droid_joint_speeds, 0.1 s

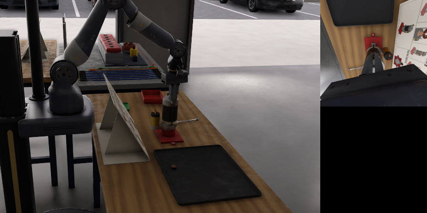R joints 6 38 85 0 57 -109, 525 -46 214, 0 1 -100, -97 -22 0, 9. Torso joints 587. Base. Camera 40 -1538 783, 26 90 -36, 97 -26 4

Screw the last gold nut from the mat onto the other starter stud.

[-0.02, 0.01, -0.01, -0.03, 0.01, 2.05, 1.00, 0.000, 0.000, 0.000, 0.00]
